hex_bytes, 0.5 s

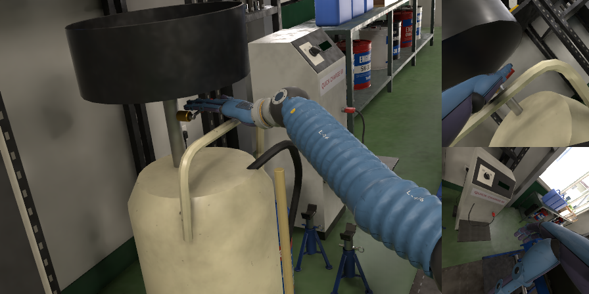R 764 236 1579, 0 100 0, -22 0 97, 116, tips 15 -27 139, 23 111 142, 6 111 142, -11 112 137. L -30 393 1060, -40 80 45, 65 59 -48, 31, tips 62 -120 84, 24 -161 112, 4 -172 118, -19 -163 112. Camera 1223, -4 36 93, 99 12 0

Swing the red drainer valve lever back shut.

7EE7FD80080080080400080080080080080080080080080080080080084E8BD83C75661B747BAE8008008008307E07C98087FB7EF800800800
